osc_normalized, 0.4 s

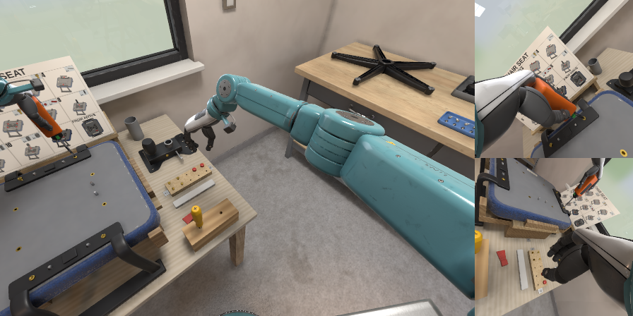R 589 36 284, 0 0 -100, 27 96 0, 26, tips 15 26 124, 24 67 126, 6 67 125. L 658 467 374, 3 0 -100, -89 -45 -2, 34, tips 23 -21 124, 22 -72 125, 6 -69 125. Base. Camera 121 -11 743, 66 -9 -75, -14 -99 0

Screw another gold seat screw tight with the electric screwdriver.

[0.000, 0.000, 0.000, 0.000, 0.000, 0.000, 0.48, 0.000, 0.000, 0.000, 0.000, 0.000, 0.000, 0.000, 0.000, 0.000, -0.003, 0.000, 0.034, 0.002, -0.002, 0.403, 0.58, 0.001, 0.006, 0.002, 0.008, -0.007, 0.002, 0.005, 0.002, -0.006, 0.000, 0.000, 0.000]
